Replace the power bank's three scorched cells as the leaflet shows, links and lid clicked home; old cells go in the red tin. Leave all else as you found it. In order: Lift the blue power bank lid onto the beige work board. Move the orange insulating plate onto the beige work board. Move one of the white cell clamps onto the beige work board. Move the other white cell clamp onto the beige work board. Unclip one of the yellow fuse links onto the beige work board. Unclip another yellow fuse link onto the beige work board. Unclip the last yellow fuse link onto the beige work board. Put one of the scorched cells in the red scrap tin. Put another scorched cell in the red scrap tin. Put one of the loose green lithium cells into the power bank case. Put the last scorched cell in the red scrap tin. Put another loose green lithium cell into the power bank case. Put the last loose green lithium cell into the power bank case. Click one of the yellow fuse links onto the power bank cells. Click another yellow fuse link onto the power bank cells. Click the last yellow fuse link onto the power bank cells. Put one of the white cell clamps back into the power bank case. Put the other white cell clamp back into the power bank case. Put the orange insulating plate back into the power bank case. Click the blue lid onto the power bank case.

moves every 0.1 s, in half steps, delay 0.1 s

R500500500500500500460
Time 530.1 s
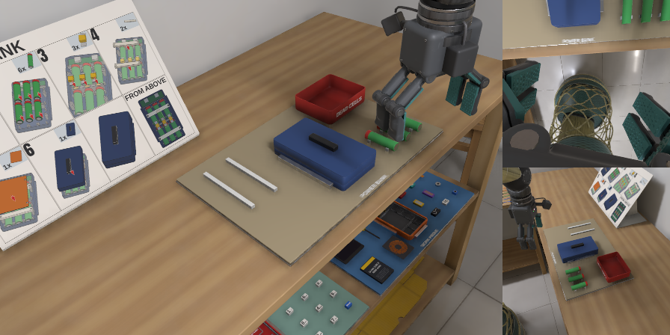C539 R553597389500600500592500539112e658480382

R492502506500498500460
R478504515500492500460
R458508530500484500460
R440512544500478500475
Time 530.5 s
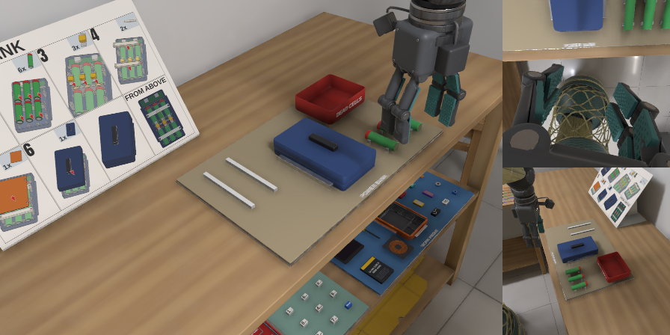C539 R548598392501600500589500545057e654483385

R428518551500476500500e444546549
R423524555501474502500e441552550
R427532554501474502500e441554546
R434538549503476501500e442554539
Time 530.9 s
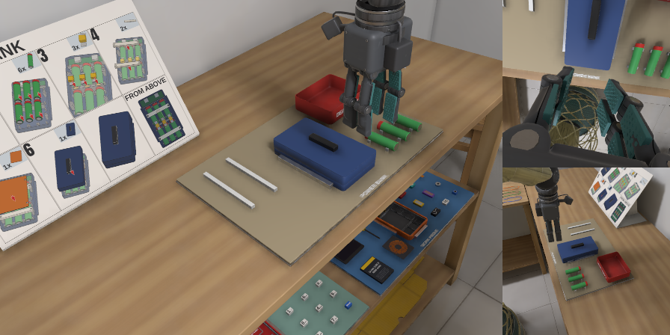C539 R533603404501600499579500561044e641494396

R450540536503482501500
R472538520501488502500
R489526509
R497512503
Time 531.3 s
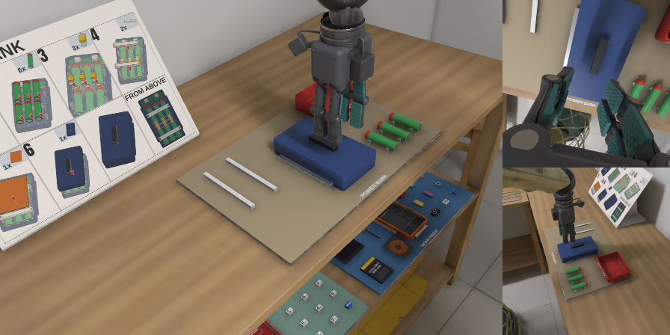C539 R526611410500600499573500568044e634501401

hold
hold
R499500503500500500488
R489510520
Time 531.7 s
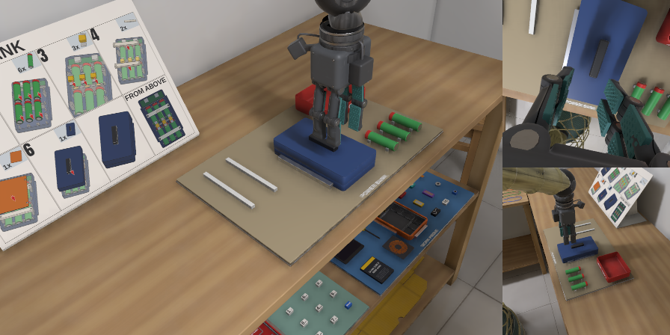C539 R525611410500600500573500568043e634501401

R478524535502500499500
R477540538
R482546529501500502494e477534523
R492538516
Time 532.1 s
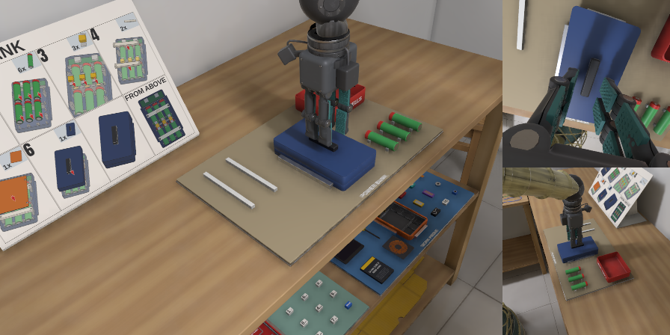C539 R521619417500600500573500568026e628507405

R500526504
R499514498
R499508498
hold
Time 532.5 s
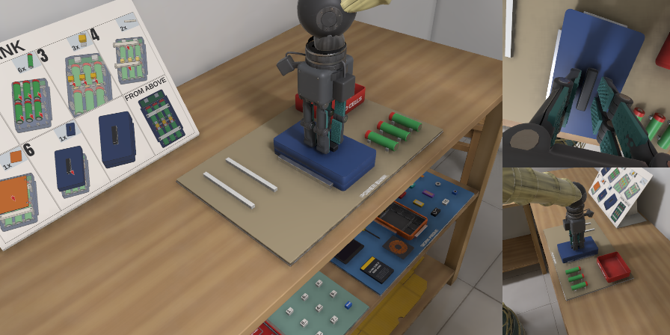C539 R521623418500600500573500568026e627509406

hold
R499498498500500500474
hold
R500500500
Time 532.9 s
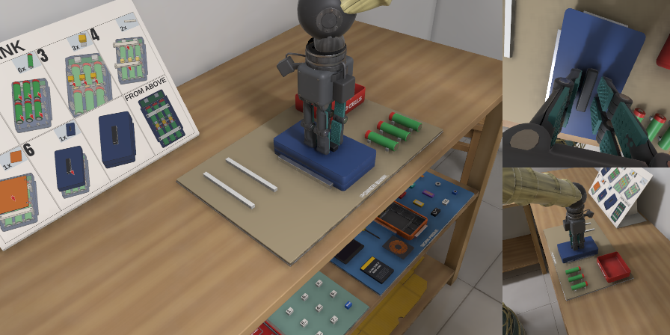C539 R521623418500600500573500569014e627509406

hold
hold
hold
hold
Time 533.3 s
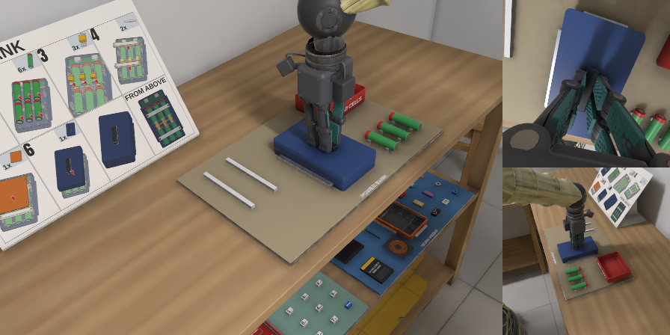C539 R521623418500600500573500569013e627509406

Re505510511
Re513526531
Re520538544
Re521542545
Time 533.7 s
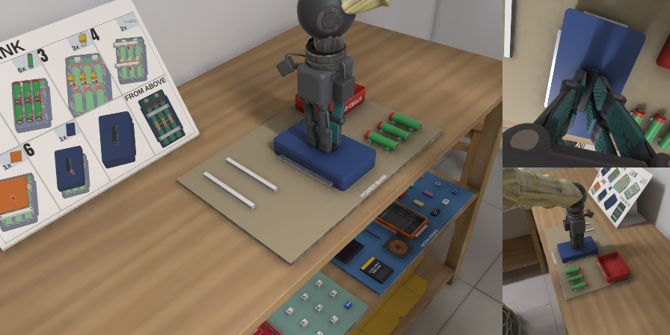C539 R521623418500600500573500568013e630514411

Re519546546
Re519550546
Re518552543
R499502498e515554541
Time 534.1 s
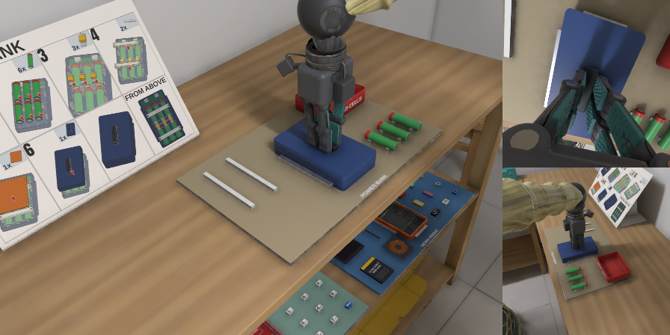C539 R521623418500600501573500569013e634524421

Re514556540
Re513558538
R500500500e510558535
R500494500e507536523
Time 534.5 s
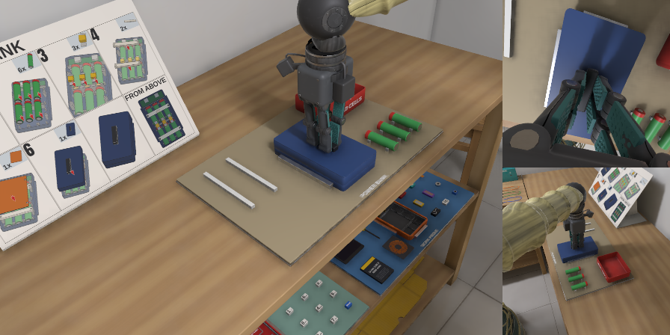C539 R521623418500600501573500568013e637536429

R499488498e505508507
R499474498e503492497
R498464496e501486493
R482466482e481486486
